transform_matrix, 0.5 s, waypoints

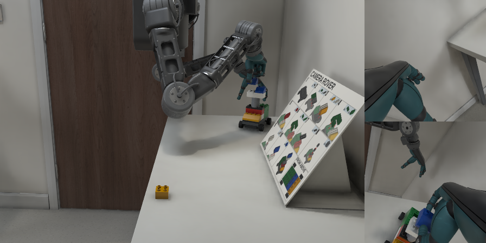R 361 -93 173, 2 0 -100, 34 94 1, 17, tips 17 23 108, 18 65 109, 6 45 63, -10 43 56. L 360 232 41, 1 0 -100, -100 0 -1, 96, tips 15 12 123, 21 -106 124, 4 -106 125, -13 -107 122. Base. Camera 359 -1556 449, -17 94 -29, 98 18 1
right matrix: -0.940 0.340 0.019 0.361 0.340 0.940 0.000 -0.093 -0.018 0.007 -1.000 0.173; gripper: 0.017; thumb: 0.017 0.023 0.108; index: 0.018 0.065 0.109; middle: 0.006 0.045 0.063; ring: -0.010 0.043 0.056
left matrix: 0.003 -1.000 0.006 0.360 -1.000 -0.003 0.003 0.232 -0.003 -0.006 -1.000 0.041; gripper: 0.096; thumb: 0.015 0.012 0.123; index: 0.021 -0.106 0.124; middle: 0.004 -0.106 0.125; ring: -0.013 -0.107 0.122
base: 0.000 0.000 0.000

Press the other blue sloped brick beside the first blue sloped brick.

right matrix: -0.929 0.366 0.048 0.361 0.367 0.930 -0.001 -0.092 -0.045 0.017 -0.999 0.150; gripper: 0.002; thumb: 0.016 0.027 0.104; index: 0.019 0.057 0.106; middle: 0.006 0.044 0.063
